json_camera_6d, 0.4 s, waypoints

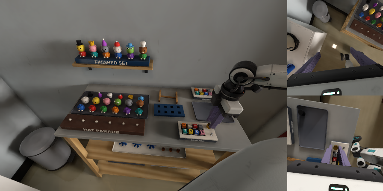R 305 122 549, 0 74 67, -10 67 -74, 26. L -475 49 254, 0 74 67, 88 -32 36, 128. Base. Head -29 42. Camera 518, 0 -74 -67
{"right": {"position": [0.305, 0.122, 0.549], "rotation": [0.995, 0.064, -0.073, -0.097, 0.671, -0.735], "gripper": 0.026}, "left": {"position": [-0.475, 0.049, 0.254], "rotation": [-0.481, -0.589, 0.650, 0.877, -0.323, 0.356], "gripper": 0.128}, "base": [0.000, 0.000, 0.000], "head": [-0.500, 0.736]}

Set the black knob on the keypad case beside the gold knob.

{"right": {"position": [0.403, 0.046, 0.624], "rotation": [0.996, 0.061, -0.065, -0.090, 0.670, -0.737], "gripper": 0.026}, "left": {"position": [-0.475, 0.048, 0.254], "rotation": [-0.481, -0.589, 0.650, 0.877, -0.323, 0.357], "gripper": 0.128}, "base": [0.000, 0.000, 0.000], "head": [-0.500, 0.736]}
